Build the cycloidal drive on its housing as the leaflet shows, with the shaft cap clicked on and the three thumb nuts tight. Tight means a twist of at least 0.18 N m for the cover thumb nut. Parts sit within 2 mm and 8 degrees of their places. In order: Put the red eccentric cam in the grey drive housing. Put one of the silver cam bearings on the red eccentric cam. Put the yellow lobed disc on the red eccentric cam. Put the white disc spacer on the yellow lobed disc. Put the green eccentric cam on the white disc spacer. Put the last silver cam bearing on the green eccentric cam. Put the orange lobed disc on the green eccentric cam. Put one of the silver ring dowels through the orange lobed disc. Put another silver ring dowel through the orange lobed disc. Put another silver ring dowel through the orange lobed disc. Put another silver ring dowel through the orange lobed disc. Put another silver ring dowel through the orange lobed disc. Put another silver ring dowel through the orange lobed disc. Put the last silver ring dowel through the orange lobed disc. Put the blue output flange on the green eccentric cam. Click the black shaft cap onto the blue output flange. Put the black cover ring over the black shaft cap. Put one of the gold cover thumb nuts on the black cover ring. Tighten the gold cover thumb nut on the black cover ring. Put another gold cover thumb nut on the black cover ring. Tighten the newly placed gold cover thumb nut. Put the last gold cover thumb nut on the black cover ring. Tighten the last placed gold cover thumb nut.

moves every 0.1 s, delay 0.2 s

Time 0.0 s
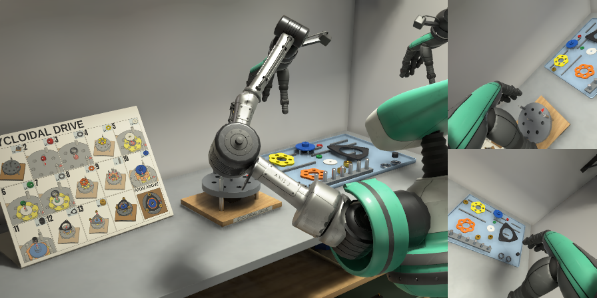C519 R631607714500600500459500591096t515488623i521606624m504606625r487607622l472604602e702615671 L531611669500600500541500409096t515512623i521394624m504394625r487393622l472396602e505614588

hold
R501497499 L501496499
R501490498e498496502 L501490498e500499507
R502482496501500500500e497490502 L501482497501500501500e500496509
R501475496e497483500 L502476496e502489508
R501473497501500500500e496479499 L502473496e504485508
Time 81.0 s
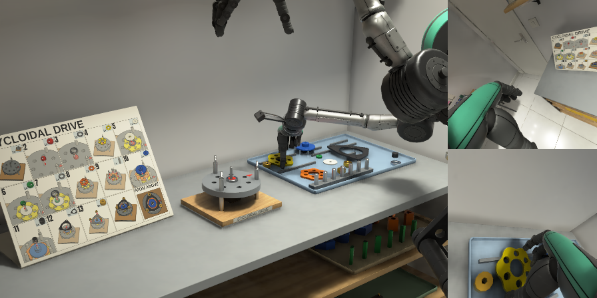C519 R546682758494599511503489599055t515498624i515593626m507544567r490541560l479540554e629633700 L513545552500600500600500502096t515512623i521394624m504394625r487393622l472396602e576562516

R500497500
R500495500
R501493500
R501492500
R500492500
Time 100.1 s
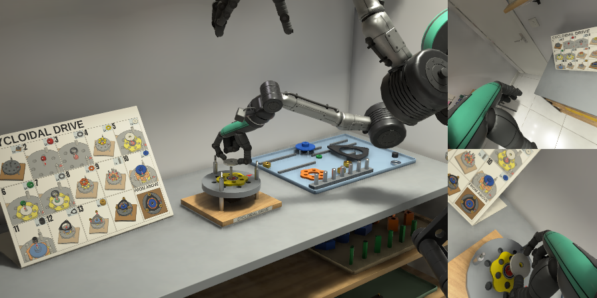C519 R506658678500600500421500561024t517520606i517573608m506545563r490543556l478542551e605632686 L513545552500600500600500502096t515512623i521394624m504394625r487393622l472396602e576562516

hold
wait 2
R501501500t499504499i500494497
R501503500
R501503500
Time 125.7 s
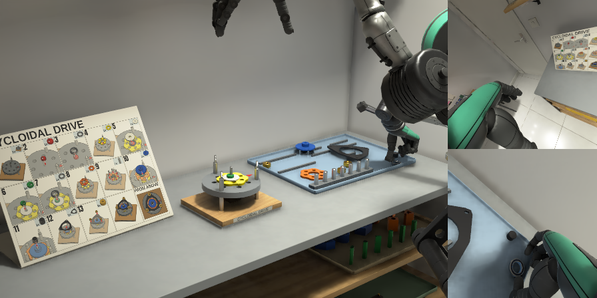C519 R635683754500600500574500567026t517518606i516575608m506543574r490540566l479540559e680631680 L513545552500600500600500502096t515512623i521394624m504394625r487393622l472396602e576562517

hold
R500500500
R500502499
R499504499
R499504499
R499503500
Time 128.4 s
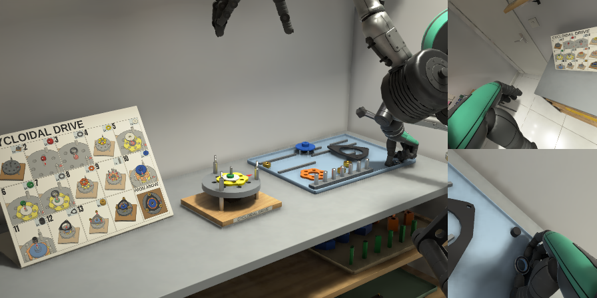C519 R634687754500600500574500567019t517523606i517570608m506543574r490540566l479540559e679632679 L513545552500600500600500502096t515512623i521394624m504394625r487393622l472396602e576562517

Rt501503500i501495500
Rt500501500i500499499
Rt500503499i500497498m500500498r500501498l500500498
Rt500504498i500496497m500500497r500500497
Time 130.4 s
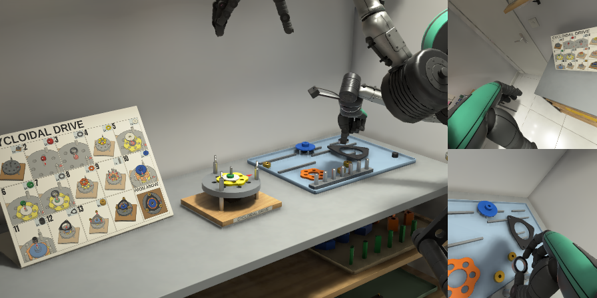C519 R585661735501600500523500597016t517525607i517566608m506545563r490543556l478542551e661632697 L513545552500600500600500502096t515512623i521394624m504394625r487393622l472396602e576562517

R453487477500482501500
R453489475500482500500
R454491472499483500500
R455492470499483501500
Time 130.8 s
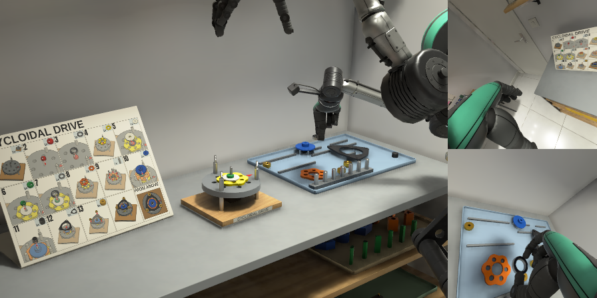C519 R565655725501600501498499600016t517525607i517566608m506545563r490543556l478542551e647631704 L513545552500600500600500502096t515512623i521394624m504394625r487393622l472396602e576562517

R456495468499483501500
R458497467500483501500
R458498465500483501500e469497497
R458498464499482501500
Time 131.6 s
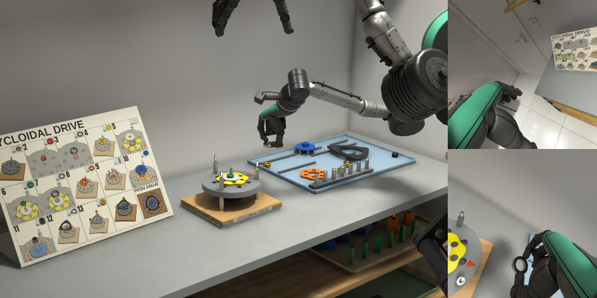C519 R528652697501600501449500586016t516525607i517567608m506545563r490543556l478542551e618629701 L513545552500600500600500502096t515512623i521394624m504394625r487393622l472396602e576562516

R460501466500483501500
R465505469500485501500
R471507474499487501500
R481511483499492501500
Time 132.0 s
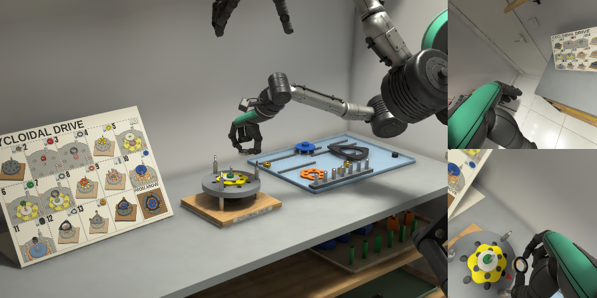C519 R511653683501600501430500572015t516525607i517567608m506545563r490543556l478542551e606628694 L513545552500600500600500502096t515512623i521394624m504394625r487393622l472396602e576562516

R489513491
R496510496499499501500
hold
R500500500
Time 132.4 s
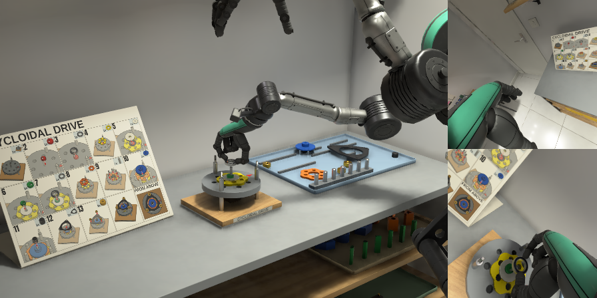C519 R506658678501600500425500566015t516525607i517567608m506545563r490543556l478542551e603628690 L513545552500600500600500502096t515512623i521394624m504394625r487393622l472396602e576562516

hold
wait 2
R501501500
R501503500
R500505500
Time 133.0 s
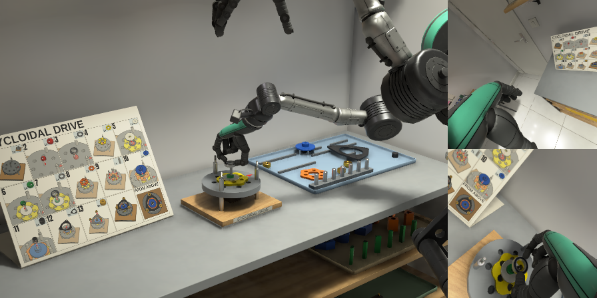C519 R506658678500600500425500566015t516525607i517567608m506545563r490543556l478542551e603628690 L513545552500600500600500502096t515512623i521394624m504394625r487393622l472396602e576562516

R500506500
R500506499
R500505499
R501505499t501504497i501494498
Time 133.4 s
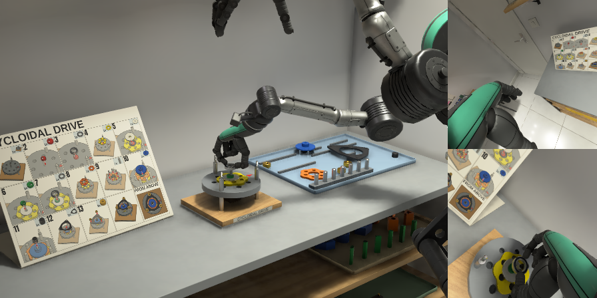C519 R506660678500600500425500566015t516525607i517567608m506545563r490543556l478542551e604629690 L513545552500600500600500502096t515512623i521394624m504394625r487393622l472396602e576562516

R501505499
R500505499
R500505500
R500505500
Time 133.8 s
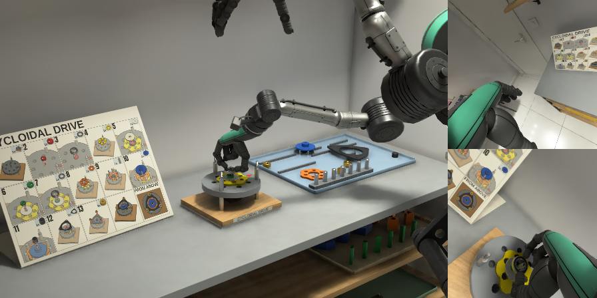C519 R506663678500600500425500566015t517526606i517567609m506545563r490543556l478542551e604629690 L513545552500600500600500502096t515512623i521394624m504394625r487393622l472396602e576562516

R500503501
R500501501
R500501500
hold
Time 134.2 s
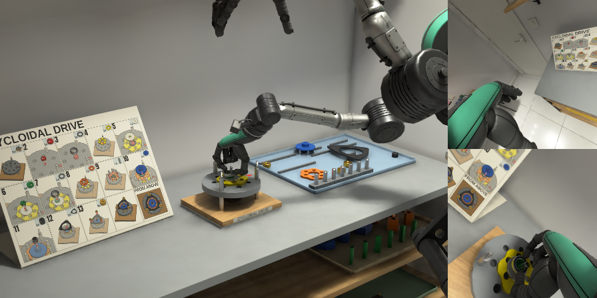C519 R506664678500600500425500566015t517526606i517567609m506545563r490543556l478542551e604630689 L513545552500600500600500502096t515512623i521394624m504394625r487393622l472396602e576562516

hold
R501500501
hold
R501500502
R500501502t499503498
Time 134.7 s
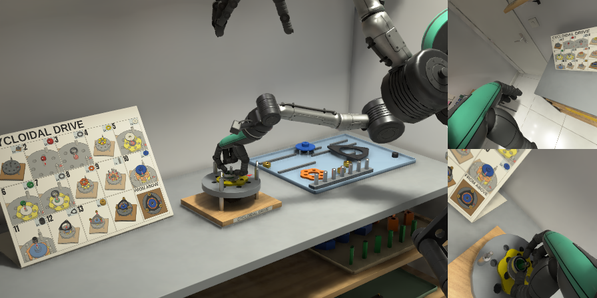C519 R506665678500600500425500566015t517526606i517567609m506545563r490543556l478542551e605630690 L513545552500600500600500502096t515512623i521394624m504394625r487393622l472396602e576562516

R499501501
R500500500
R500500501
hold
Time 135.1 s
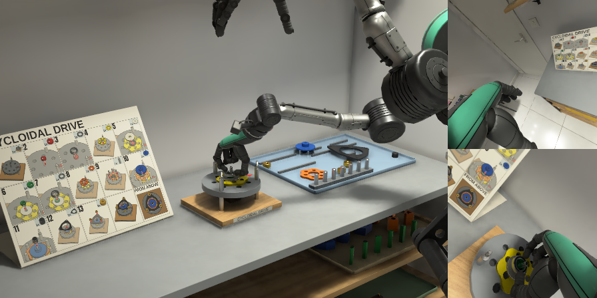C519 R506665678500600500425500566015t517526606i517567609m506545563r490543556l478542551e605630690 L513545552500600500600500502096t515512623i521394624m504394625r487393622l472396602e576562516

hold
hold
hold
hold
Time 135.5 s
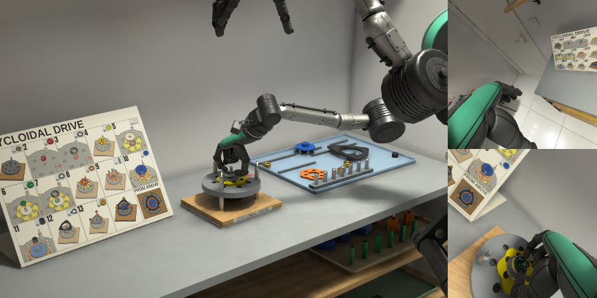C519 R506665678500600500425500566015t517526606i517567609m506545563r490543556l478542551e605630690 L513545552500600500600500502096t515512623i521394624m504394625r487393622l472396602e576562516

R499500501
R499501501
R499502500
R500503500
hold
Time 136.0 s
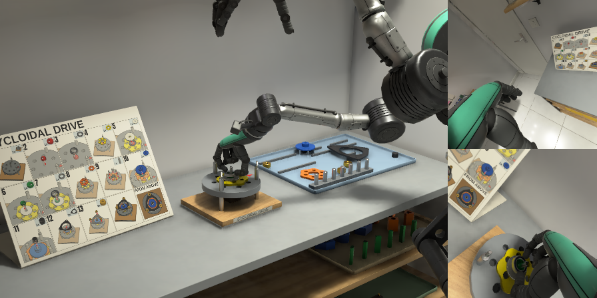C519 R506665678500600500425500566015t517526606i517567609m506545563r490543556l478542551e605630689 L513545552500600500600500502096t515512623i521394624m504394625r487393622l472396602e576562516

R499502500
hold
R500502500
R500502500
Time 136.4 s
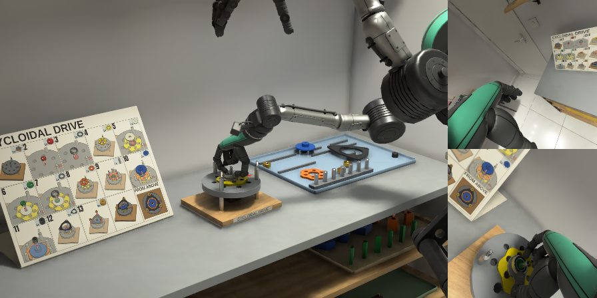C519 R506666678500600500425500566015t517526606i517567609m506545563r490543556l478542551e605630689 L513545552500600500600500502096t515512623i521394624m504394625r487393622l472396602e576562516

hold
hold
Rt499502499
Rt500501499i501497499
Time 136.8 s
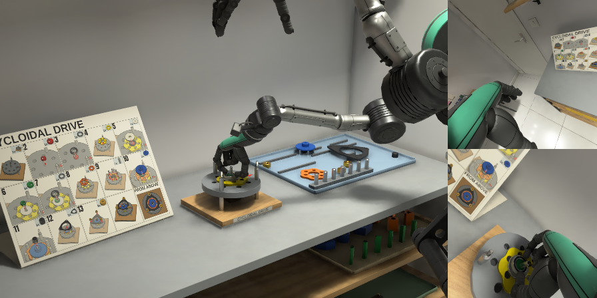C519 R506666678500600500425500566015t517526606i517567608m506545563r490543556l478542551e605630689 L513545552500600500600500502096t515512623i521394624m504394625r487393622l472396602e576562516

Rt500499500i500500501
Ri500501500
Rt500498500i500502500
Rt500497500i500503500
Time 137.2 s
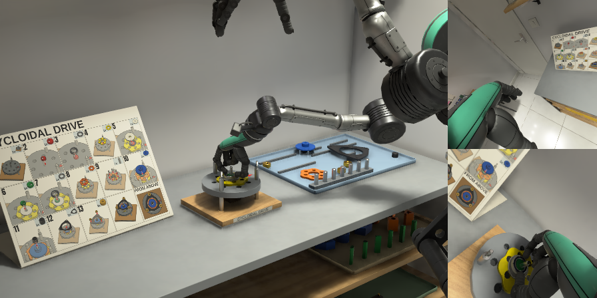C519 R506666678500600500425500566016t517525606i517567609m506545563r490543556l478542551e605630689 L513545552500600500600500502096t515512623i521394624m504394625r487393622l472396602e576562516

Rt499496500i499504500
Rt499495500i499507499m500499505r500499502l500499501
R500499500m500499506r500498506l500498505
Rt500498500m500500506r500498504l500498504
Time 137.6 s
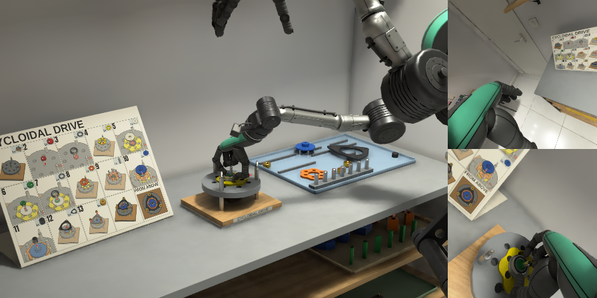C519 R506666678500600500425500566022t516521606i517571608m506545564r490543556l478541551e605630689 L513545552500600500600500502096t515512623i521394624m504394625r487393622l472396602e576562516

Ri500501500m500500506r500499507l501499506
Rm500499505r500499505
Rm500499504r500499505l501500504
Rr500500502
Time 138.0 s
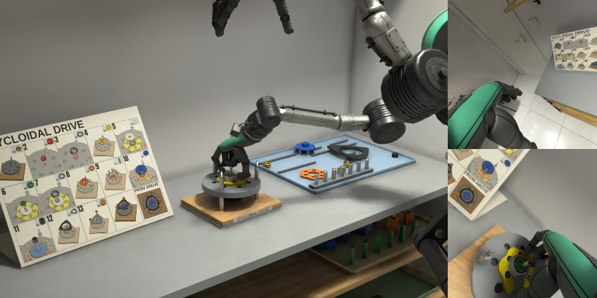C519 R506666678500600500425500566026t516519606i516575608m506544572r490541564l479539557e605630689 L513545552500600500600500502096t515512623i521394624m504394625r487393622l472396602e576562516

Rm500500501r500500501
Ri500501500
R500495500t499494504i499506504
R501488500t499489511i499512512
R507482503500501500500t499486516i499516517
R517480507500504500500t500483514i500514513
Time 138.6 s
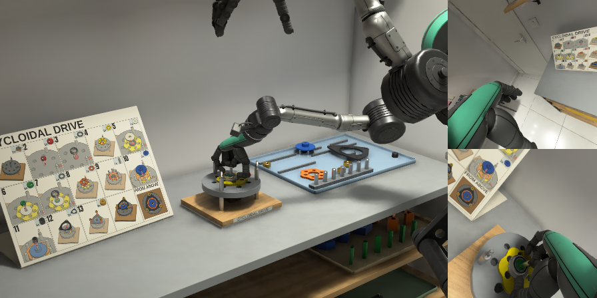C519 R506665678500600500425500566030t516516609i516579610m506543574r490540566l479539559e605630690 L513545552500600500600500502096t515512623i521394624m504394625r487393622l472396602e576562516

R528481512500508500500t499485508i500511506
R538485516500513500500t501490502
R544489519500516499500t500495500i500505500
R547492521500517499500t500497499
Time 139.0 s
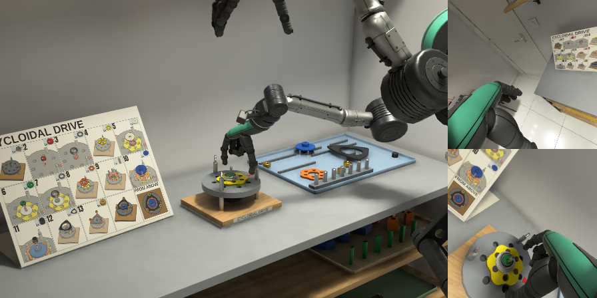C519 R514657682499600500431500572060t515496625i515598626m506543574r490540566l479539559e611631694 L513545552500600500600500502096t515512623i521394624m504394625r487393622l472396602e576562516

R547496523500517499500e531502514
R546500526500517499500t500499500
R543503530500517499500
R541507533500517499500
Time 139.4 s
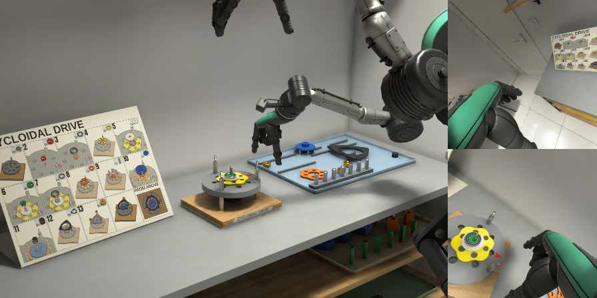C519 R534654691499600500451500587064t515492624i515599626m506543574r490540566l479539559e625632699 L513545552500600500600500502096t515512623i521394624m504394625r487393622l472396602e576562516

R538511535500517499500
R534514538500517499500
R530517540500517499500
R528520541500517499500e524498501
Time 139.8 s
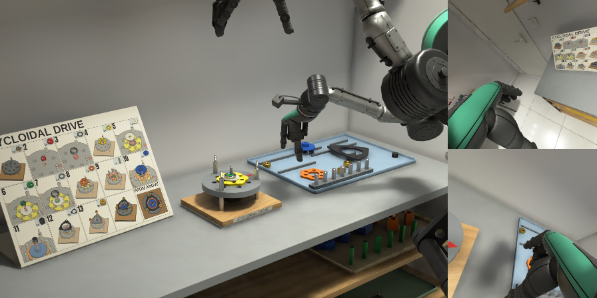C519 R551657705499600499473500596064t515492624i515599626m506543574r490540566l479539559e639632701 L513545552500600500600500502096t515512623i521394624m504394625r487393622l472396602e576562516

R526523539501517499500e520499500
R524525537501517500500e516501497
R520526531500516500500
R515527524500513500500
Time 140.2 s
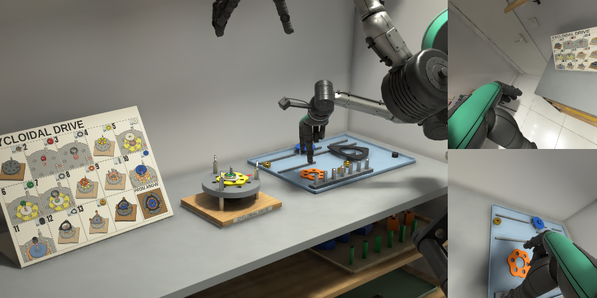C519 R562666722500600500498500600064t515492624i515599626m506543574r490540566l479539559e648632701 L513545552500600500600500502096t515512623i521394624m504394625r487393622l472396602e576562516

R509525514501509500500
R504520507
R501513502
R501506500
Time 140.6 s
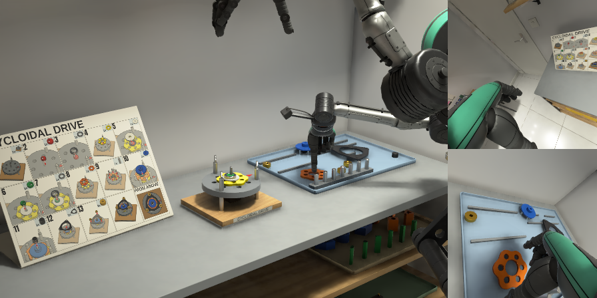C519 R568677731500600500514500599064t515492624i515599626m506543574r490540566l479539559e650634698 L513545552500600500600500502096t515512623i521394624m504394625r487393622l472396602e576562516

hold
hold
hold
hold
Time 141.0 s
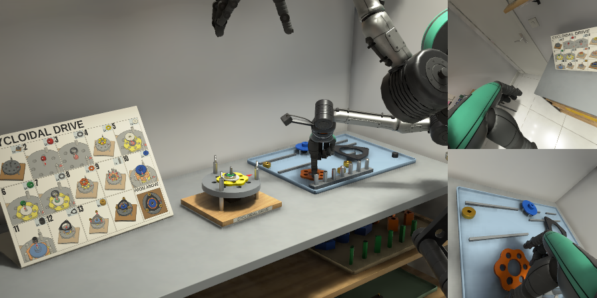C519 R568680731500600500514500599064t515492624i515599626m506543574r490540566l479539559e650634698 L513545552500600500600500502096t515512623i521394624m504394625r487393622l472396602e576562516

R500501501500501500500
R500503502
R500504501
R500503501
R500503501
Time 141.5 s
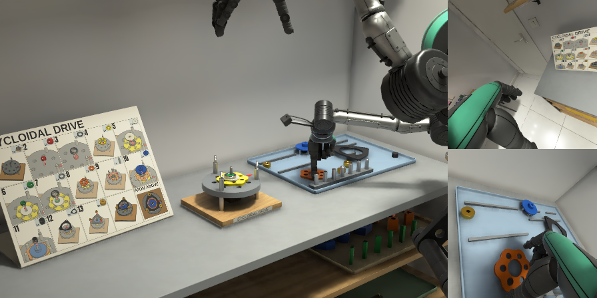C519 R568681731500600500515500599064t515492624i515599626m506543574r490540566l479539559e650635697 L513545552500600500600500502096t515512623i521394624m504394625r487393622l472396602e576562516

R500503500
R500503500
R500503500
R500503500
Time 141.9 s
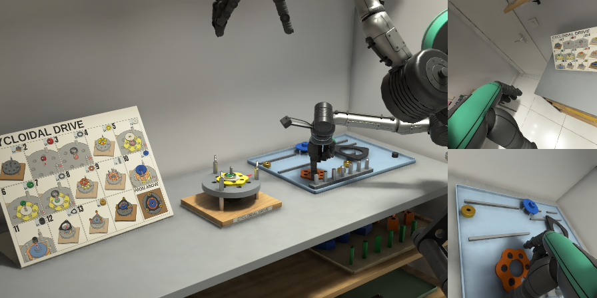C519 R568682732500600500515500599064t515492624i515599626m506543574r490540566l479539559e650635697 L513545552500600500600500502096t515512623i521394624m504394625r487393622l472396602e576562516

R500502500
R500502500
R501502500
R501502500
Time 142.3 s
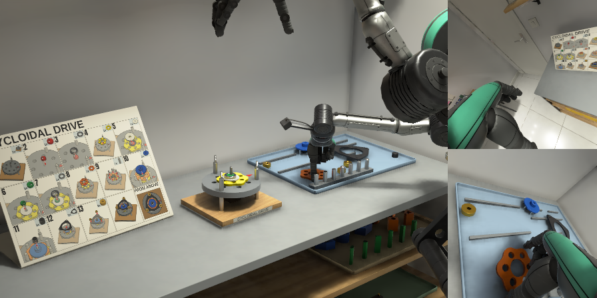C519 R568683732500600500515500599064t515492624i515599626m506543574r490540566l479539559e649635697 L513545552500600500600500502096t515512623i521394624m504394625r487393622l472396602e576562516

R500502500
R500503500i500502499
R500500500i500503499
hold
hold
